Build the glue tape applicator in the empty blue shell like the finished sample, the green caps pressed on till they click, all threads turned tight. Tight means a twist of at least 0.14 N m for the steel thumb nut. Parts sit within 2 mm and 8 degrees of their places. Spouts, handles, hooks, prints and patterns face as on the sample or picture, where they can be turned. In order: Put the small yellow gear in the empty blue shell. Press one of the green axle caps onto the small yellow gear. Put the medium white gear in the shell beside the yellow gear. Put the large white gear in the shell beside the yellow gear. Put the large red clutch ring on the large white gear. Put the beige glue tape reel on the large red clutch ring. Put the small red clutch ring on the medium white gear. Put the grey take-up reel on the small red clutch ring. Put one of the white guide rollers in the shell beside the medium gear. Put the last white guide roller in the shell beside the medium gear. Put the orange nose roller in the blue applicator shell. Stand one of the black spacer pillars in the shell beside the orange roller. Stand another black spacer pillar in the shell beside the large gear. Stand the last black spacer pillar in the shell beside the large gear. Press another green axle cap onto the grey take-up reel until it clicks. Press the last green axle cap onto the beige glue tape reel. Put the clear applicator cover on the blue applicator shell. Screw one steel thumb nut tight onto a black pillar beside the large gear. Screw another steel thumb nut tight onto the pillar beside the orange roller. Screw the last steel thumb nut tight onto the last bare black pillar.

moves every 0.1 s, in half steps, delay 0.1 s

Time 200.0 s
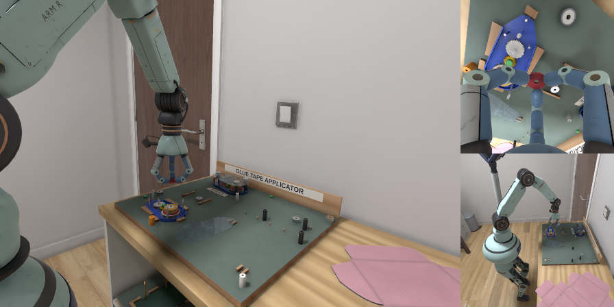C513 R456565429500600501569499573022t500480633i516509632m484509632e440440373

R465538466498476501500
R485544486498486501500
R496536498
R500522500
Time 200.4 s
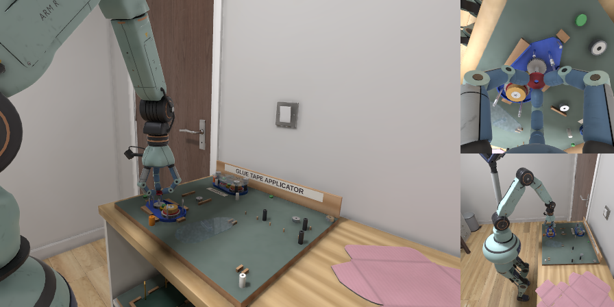C513 R449573423500600500558500582022t500480633i516509632m484509632e438439373

hold
hold
hold
R500502500
R500508500
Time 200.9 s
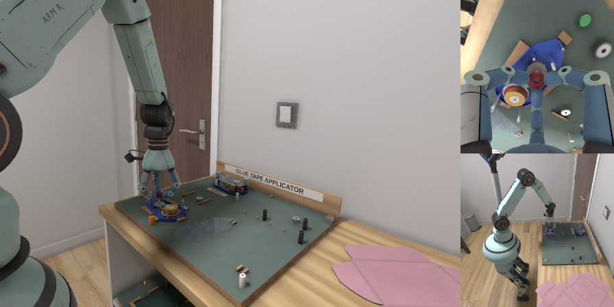C513 R449574423500600500558500581022t500480633i516509632m484509632e438440375

R500510500
R500510500
R500510500
R500510500
